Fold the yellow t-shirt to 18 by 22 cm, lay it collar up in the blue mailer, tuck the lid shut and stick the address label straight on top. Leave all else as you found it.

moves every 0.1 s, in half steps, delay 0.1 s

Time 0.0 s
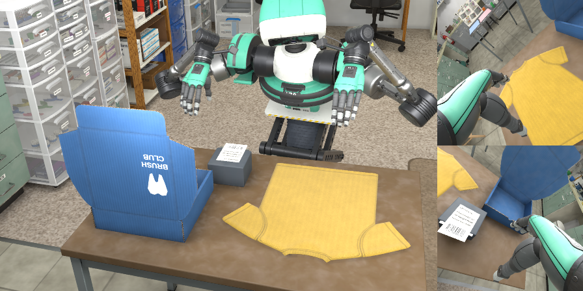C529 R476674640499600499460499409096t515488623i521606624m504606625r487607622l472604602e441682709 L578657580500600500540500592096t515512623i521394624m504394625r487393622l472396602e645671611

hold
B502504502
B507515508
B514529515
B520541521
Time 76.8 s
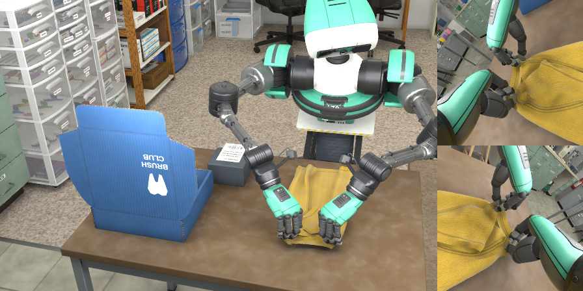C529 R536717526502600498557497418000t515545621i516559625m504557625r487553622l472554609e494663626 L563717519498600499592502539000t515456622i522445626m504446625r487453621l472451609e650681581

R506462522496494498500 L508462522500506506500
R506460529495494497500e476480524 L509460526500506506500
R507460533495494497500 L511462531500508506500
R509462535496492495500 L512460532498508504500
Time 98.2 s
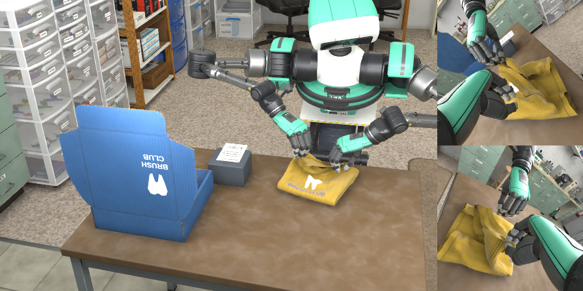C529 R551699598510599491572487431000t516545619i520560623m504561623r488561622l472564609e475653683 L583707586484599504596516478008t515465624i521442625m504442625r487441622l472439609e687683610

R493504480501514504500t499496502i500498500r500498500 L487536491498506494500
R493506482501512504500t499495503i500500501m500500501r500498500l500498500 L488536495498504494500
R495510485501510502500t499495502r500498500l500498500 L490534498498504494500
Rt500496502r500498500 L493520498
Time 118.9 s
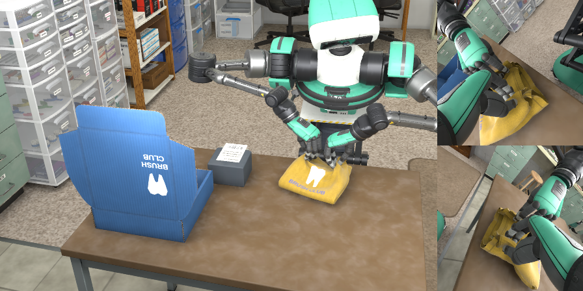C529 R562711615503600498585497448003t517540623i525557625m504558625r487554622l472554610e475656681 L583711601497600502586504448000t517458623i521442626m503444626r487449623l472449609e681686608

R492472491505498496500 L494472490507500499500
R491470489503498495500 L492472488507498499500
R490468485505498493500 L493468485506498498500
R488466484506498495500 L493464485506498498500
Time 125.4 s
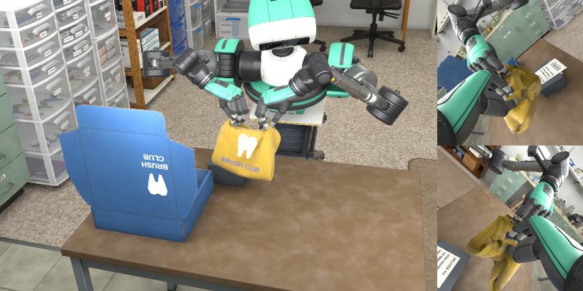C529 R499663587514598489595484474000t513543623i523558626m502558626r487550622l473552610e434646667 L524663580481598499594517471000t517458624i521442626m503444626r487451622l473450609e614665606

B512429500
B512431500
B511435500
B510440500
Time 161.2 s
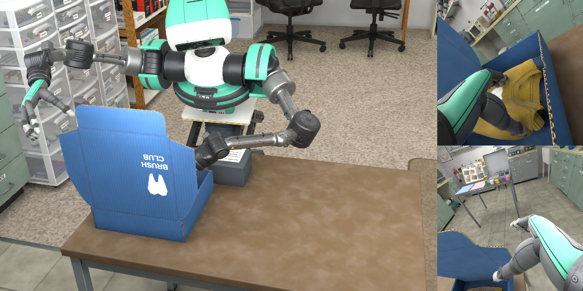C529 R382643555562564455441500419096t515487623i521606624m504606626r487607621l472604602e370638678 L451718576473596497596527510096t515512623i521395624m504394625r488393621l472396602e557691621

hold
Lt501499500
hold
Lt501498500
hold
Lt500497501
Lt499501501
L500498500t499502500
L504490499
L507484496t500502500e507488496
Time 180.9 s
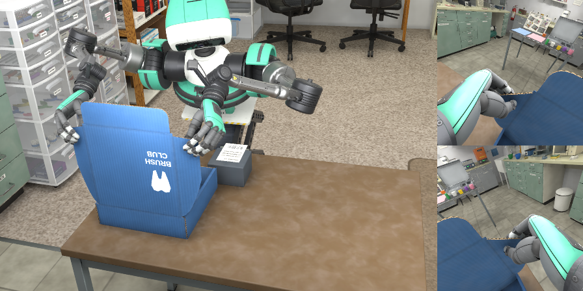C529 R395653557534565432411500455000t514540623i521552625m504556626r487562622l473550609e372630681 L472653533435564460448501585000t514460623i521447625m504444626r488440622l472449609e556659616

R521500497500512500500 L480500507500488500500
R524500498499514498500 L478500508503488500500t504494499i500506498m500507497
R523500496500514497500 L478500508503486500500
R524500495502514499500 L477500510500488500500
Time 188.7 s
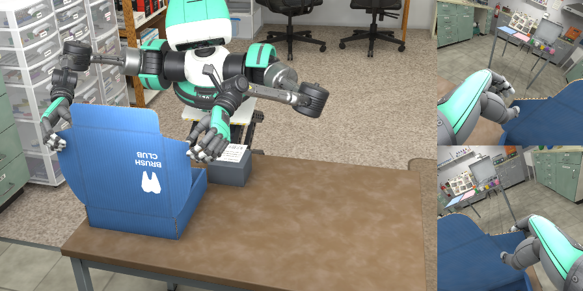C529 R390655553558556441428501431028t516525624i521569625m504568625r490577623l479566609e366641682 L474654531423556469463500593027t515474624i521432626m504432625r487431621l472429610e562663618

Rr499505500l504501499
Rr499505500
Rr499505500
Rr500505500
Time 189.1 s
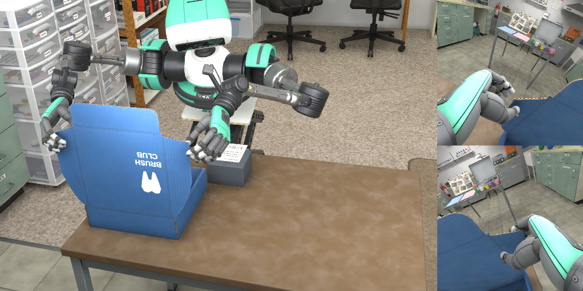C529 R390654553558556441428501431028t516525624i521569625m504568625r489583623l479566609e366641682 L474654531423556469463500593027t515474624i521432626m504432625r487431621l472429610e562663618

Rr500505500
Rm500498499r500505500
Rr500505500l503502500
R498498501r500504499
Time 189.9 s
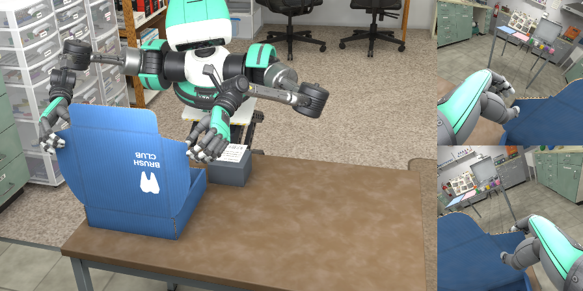C529 R389654554558556441429500429029t516525624i521569625m504568625r489595622l479566609e366640683 L474654531423556470464500593027t515474624i521432626m504432625r487431621l472429610e562663617

R483498504500492500500 L491500502500508500500
R486498502500490500500 L493498501500508500500
R490498498499490498500m500496499 L493498501500510500500
R492498497499492498500 L491498502500510500500
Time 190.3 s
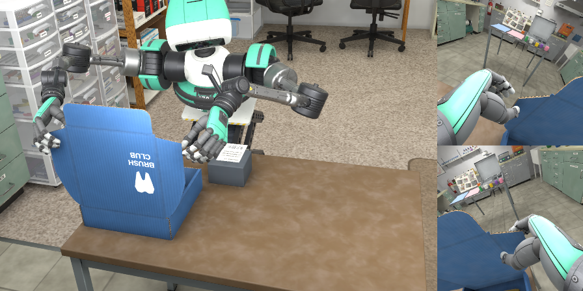C529 R385654554562556445434500425029t516525624i521569625m505569625r489595622l479565609e365643683 L472654531421556475470500595027t515474624i521432626m504432625r487431621l472429610e561664617

R495500497500492500500 L493500501500508500500
R496500498498492501500 L494500500500506500500
Rl502502500 L496500501
hold
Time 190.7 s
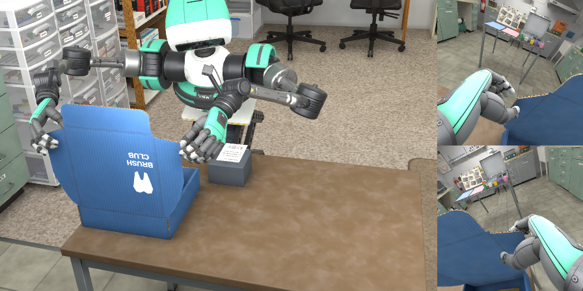C529 R384654554565556449438500421029t516525624i521569625m505569626r489595622l479565609e365645681 L470654531420556480476500597027t515474624i521432626m504432625r487431621l472429610e560664617

Rl502503500
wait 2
R503498500
R506498498
R510498496 L500498500
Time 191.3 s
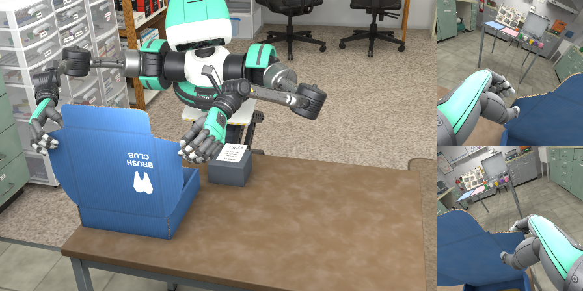C529 R384654553565556449438500421029t516525624i521569625m505569626r489595622l479564609e365645681 L470654532420556480476500597027t515474624i521432626m504432625r487431621l472429610e560664617

R511498498 L499498498
R513498500
R511498498
R511498498 L500498500
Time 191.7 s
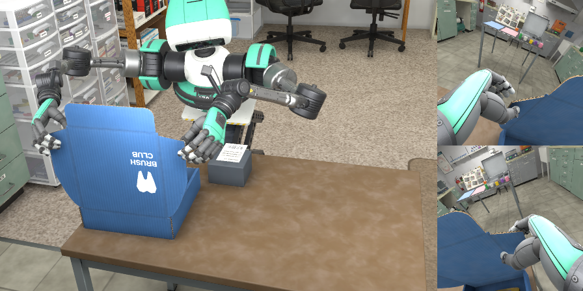C529 R387654553565556449438500421029t516525624i521569625m505569626r489595622l479565609e366645681 L469654531420556480476500597027t515474624i521432626m504432625r487431621l472429610e560664617

R511498498
R511500498 L499500498
R510500499
R507498499
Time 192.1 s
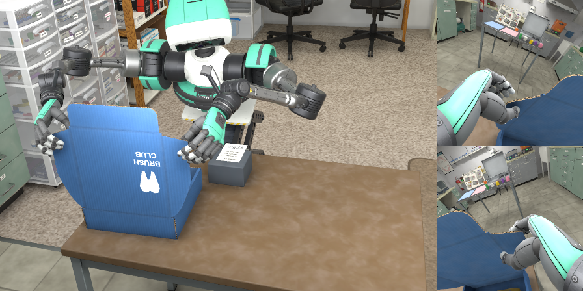C529 R389654552565556449438500421029t516525624i521569625m505569626r489595622l479565609e366645680 L469654531420556480476500597027t515474624i521432626m504432625r487431621l472429610e559664616

hold
hold
hold
L503498503t500495500i500507500m500504501r500504500l500505500
L505498503
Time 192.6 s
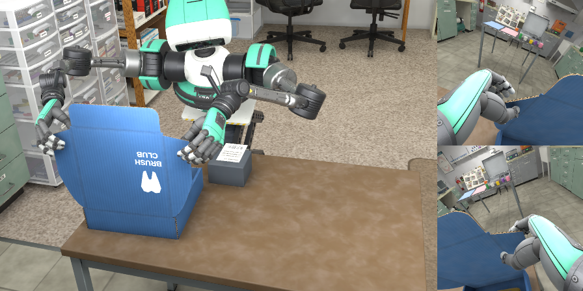C529 R389654552565556449438500421029t516525624i521569625m505569626r489595622l479565609e366645680 L469654531420556480476500597027t515474624i521432626m504432625r487431621l472429610e559664616

L508498501t500495500i500507499m500505500r500504500l500505500
L508498501t499501500i500507500m500506500r500504500l500506500
Li500506500m500506500r500504500l500506500
Li500505500m500505500r500504500l500506500
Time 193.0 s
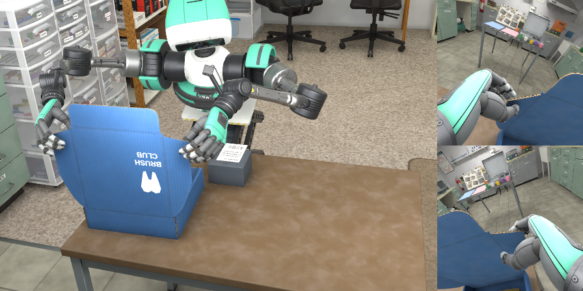C529 R389654552565556449438500421029t516525624i521569625m505569626r489595622l479565609e366645680 L471654531420556480476500597016t515471625i521441626m504438626r487436621l472437610e560664617

Lt500501500i500507500m500506500r500505500l500506500
Lm500506500r500504500l500506500
Lm500506499r500505500l500506500
Lt500494499i500504498m500501499r500506500
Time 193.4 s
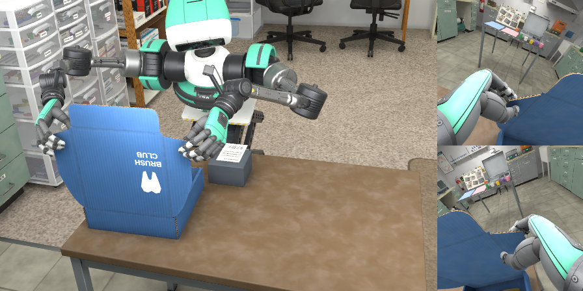C529 R389654552565556449438500421029t516525624i521569625m505569626r489595622l479565609e366645680 L471654531420556480476500597011t515473625i521448626m504446626r487442621l472444610e560664617

Lt501482496i500509497m500503498r500507500
Lt500493500i501499500m500502500r500503500
Lt501492498i500503499m500502500r500506500l501504499
Lt502481493i498512495m500504498r500505500
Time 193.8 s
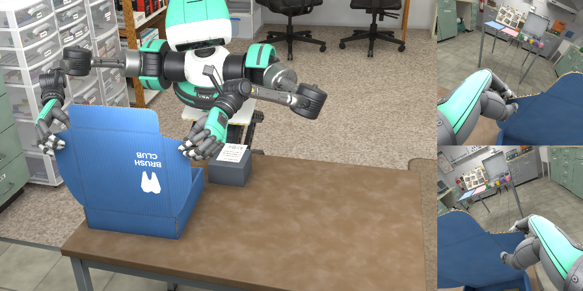C529 R389654552565556449438500421029t516525624i521569625m505569626r489595622l479565609e366645680 L470654531420556480476500597001t515467624i521452625m504449625r487448622l472447610e560664617

Lt504469485i498519491m500507496
Lt504468484i497518490r502506497l500501500
Ri500504500m500503500l506502499 Lt504466484i495519490m501507497r502507497
Ri499505501m500504501 Li497520489m501507497
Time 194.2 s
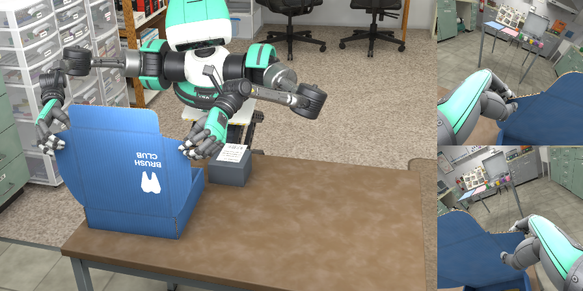C529 R389654552565556449438500421029t516525624i521569625m505569626r489595622l479564609e366644680 L470654531420556480476500597000t515465623i521453624m504451623r487450622l472451609e560664617

Ri499505501m501505501
Ri499505500m501505501
Ri500505500
Ri500505500m500504500
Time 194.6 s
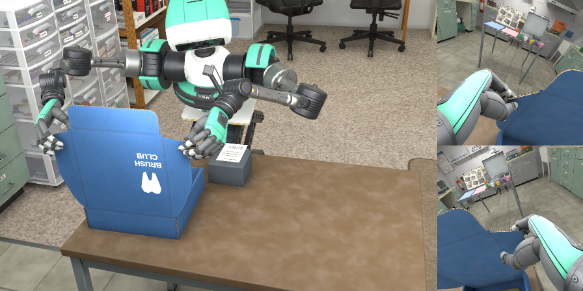C529 R389654552565556449439500421035t516525624i520575626m505575627r489595622l480566609e366645680 L471654531420556480476500597000t515465624i521453624m505452624r488452622l472451609e560664617

Ri500505500m499503500
Ri500505500m499503500
Ri500505500m500504500
Ri501505500
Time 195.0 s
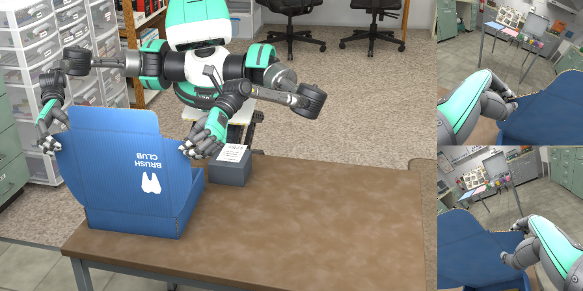C529 R389654552565556449439500421041t516525624i520582626m505579627r489595622l480566609e366645680 L471654531420556480476500597000t515465624i521453624m505452624r488452622l472451609e560664617

Ri501505500m500504500
Ri500505500m500504500
Ri500505500
Ri500505500m500503500
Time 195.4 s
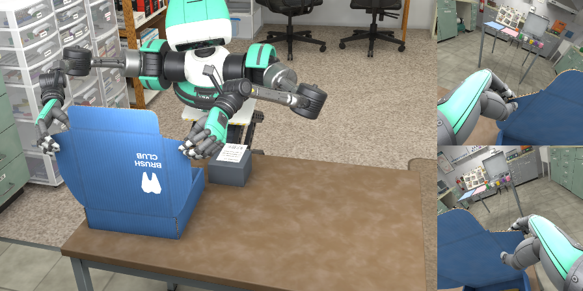C529 R389654552565556449439500421046t515525624i521588626m505584627r489595622l480566609e366645680 L471654531420556480476500597000t515465624i521453624m505452624r488452622l472451609e560664617

Ri500504499m500503499 L504500499
R498500501m500503499 L506500498
R497500500m500503500r499501500 L509500498
Rm499504500 L510500496
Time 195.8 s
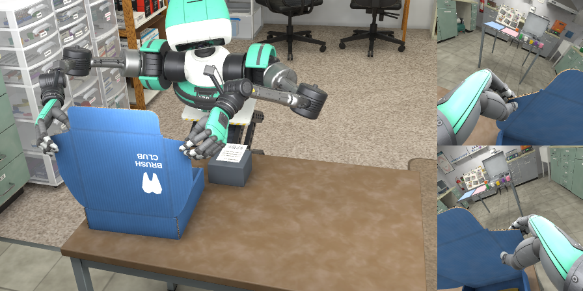C529 R389654552565556449439500421050t515525624i521593625m505588626r489595622l480566609e366645680 L471654531420556480476500597000t515465624i521453624m505452624r488452622l472451609e561664617

R499498498r499501499 L512500495
R499498498m499503499 L512498495
R499500498m500503499 L510498496i497522488m500505498
R497500500 L510500496
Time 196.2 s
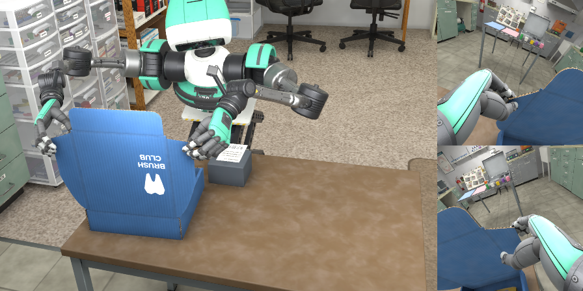C529 R389654552565556449439500421052t515525624i521593625m504592626r488596622l480566609e366645679 L473654530420556480476500597000t516465624i521453624m505452624r488453622l472451609e561664617

R497500500 L509500495
R497498500 L507500496
L504498499
hold
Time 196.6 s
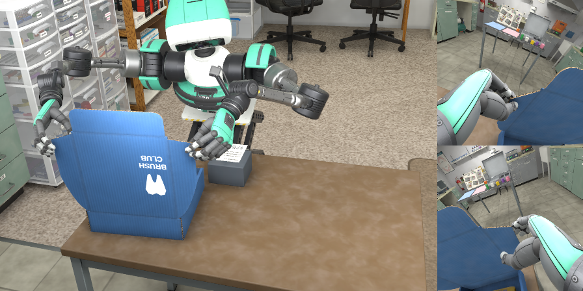C529 R388654551565556449439500421053t515525624i521593625m504593625r488596621l480566609e366645679 L475654529420556480476500597000t516464624i521453625m504452624r488455621l472451609e562664617

R500500500 Lm501506496r500501499
hold
hold
hold
Lt504468484i497523487r500500501
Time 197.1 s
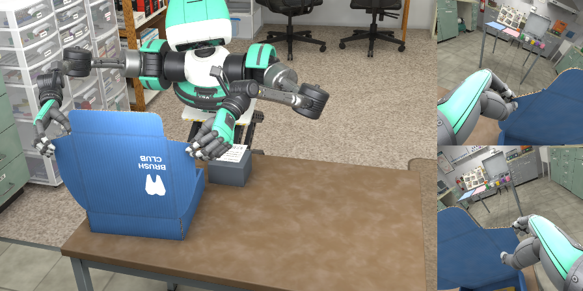C529 R388654551565556449439500421053t515525624i521593625m504593625r488596621l480566609e367645679 L475654529420556480476500597000t516464624i521453625m505452624r488455620l472451609e562664618

hold
hold
Lt504469485r500502499
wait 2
R499498493504498505500
R498500486508494509500
R497500479509492511500 L500498500
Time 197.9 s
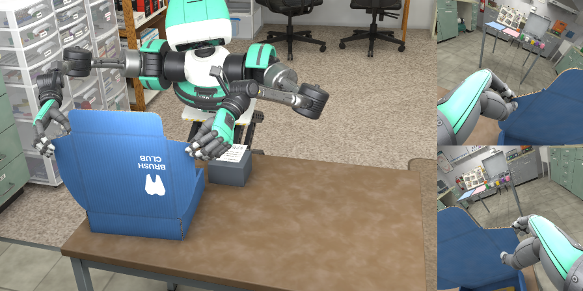C529 R388654551565557450439500421053t515525624i521593625m504593625r488596621l480566609e367645678 L475654529420556480476500597000t516464623i521453625m505451624r488456621l472451609e562664618

R496500477508492512500
R497500479508492512500
R498500483508492512500
R499498490
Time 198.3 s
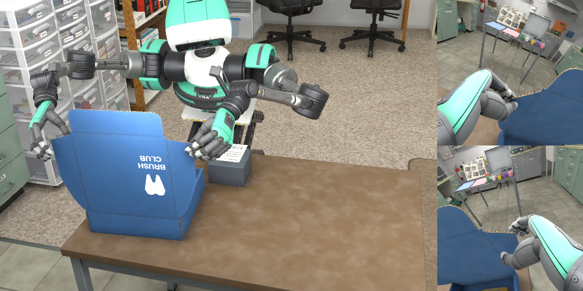C529 R387655546563565457444500417053t515525624i521593625m504593625r488596621l480566609e373645670 L475654529420556480476500597000t516464623i521453625m505451624r488456621l472451609e562664617

hold
R498498501500500500500 L500498503
hold
hold
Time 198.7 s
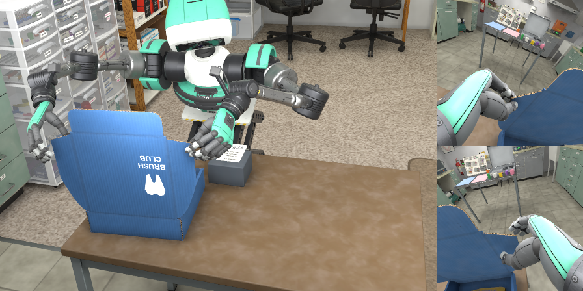C529 R387655545561568460446500416053t515525624i521593625m504593625r488596621l480566609e376644667 L475654529420556480476500597000t516464623i521453625m505451624r488456621l472451609e562664617

hold
Rt500502500i500493501m500495500r500495500l492506500
hold
Ri500494500m500495500r500495500
Rt499501500i500496500m500495500r500495500l498497500
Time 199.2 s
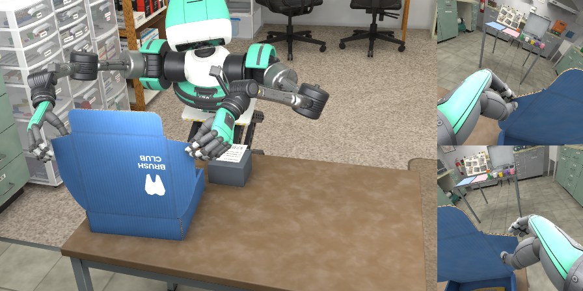C529 R387655545562568460446500416047t516526624i521588626m504590625r488592621l475571609e376644667 L475654529420556480476500597000t516464623i521453625m505451624r488456621l472451609e562664617

Rt499501500i500496500m500495500r500495500l500495500 Lm499507496r501503498
Rt500501500i500495500m500495500r500495500l500495500
Rt500502500i500495500m500495500r500495500l500495500
Ri500495500m500495500r500495500l500495500
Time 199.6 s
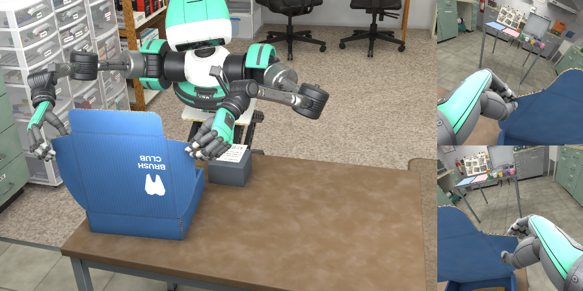C529 R387655545562568460446500416041t515527624i521582626m504584625r488587621l473567609e376644667 L475654529420556480476500597000t516464623i521453625m503452624r488456621l472451609e562664617

Rt500502500i500495500m500495500r500495500l500495500
Rt500502500i500495500m500495500r500495500l500495500
Rt500502500i500495500m500495500r500495500l500495500
Rt500503500i500495500m500495500r500495500l500495500
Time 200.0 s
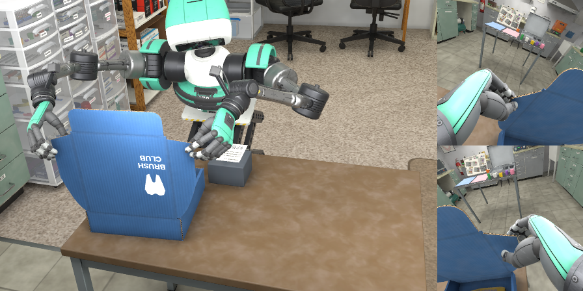C529 R387655545562568460446500416033t515529624i521576625m504578625r488580621l472561609e376644667 L475654529420556480476500597000t515464623i521453625m503452624r488456620l472451609e562664617

Ri500495500m500495500r500495500l500495500
Rt500503500i500495500m500495500r500495500l500495500 Lt503469485i497524486r501502499
Rt500503500i500495500m500495500r500495500
Rt500503500i500495500m500495500r499495500
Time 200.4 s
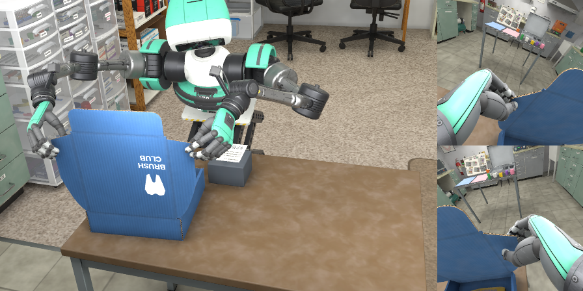C529 R387655545562568460446500416023t515532624i521570625m504572625r488574621l472555609e376644667 L475654529420556480476500597000t515464623i521453625m503452624r488456620l472451609e562664618

Rt500503500i500494500m500495500r499495500
Rt500503500i500494500m500495500r500495500
Rt500504500i500494500m500495500r500495500
Rt500504500i500494500m500495500r500495500 Lm502508495
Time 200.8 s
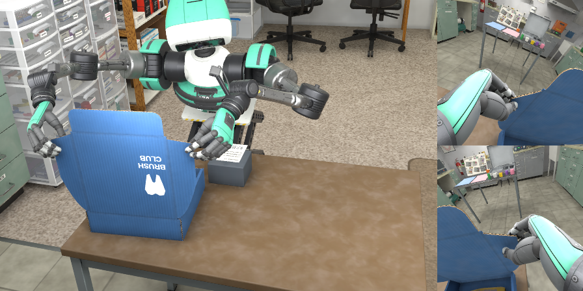C529 R387655545562568460446500416013t515536624i521563626m504565625r487568621l472553609e376644667 L475654529420556480476500597000t515464623i521453625m503452624r488455621l472451609e562664617

Rt500504500i500494500m500495500r500495500
Rt500504500i500494500m500495500r500501500
Rt500504500i500494500m500495500r500502500
Rt500501500i500497500m500497500
